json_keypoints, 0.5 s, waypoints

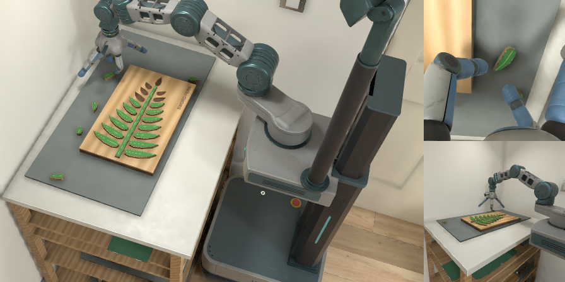R 722 -107 72, 0 0 -100, 76 -65 0, 37, tips 0 -26 158, 124 0 139, 0 30 158, -123 0 139. Base. Camera 91 1109 1491, 11 -58 -81, -95 -29 8
{"arm": {"points": [722.0, -106.5, 191.6, 700.6, -88.4, 71.5, 743.7, -125.6, 71.7], "thumb": [0.0, -25.7, 157.8], "index": [123.6, 0.0, 138.5], "middle": [0.0, 30.3, 157.9], "ring": [-123.3, 0.0, 138.5]}, "base": [0.0, 0.0, 0.000]}

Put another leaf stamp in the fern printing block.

{"arm": {"points": [726.2, -108.4, 182.4, 711.0, -96.7, 62.4, 741.8, -120.8, 62.5], "thumb": [0.0, -19.8, 156.6], "index": [123.4, 0.0, 138.3], "middle": [0.0, 19.8, 156.7], "ring": [-124.3, 0.0, 138.5]}}
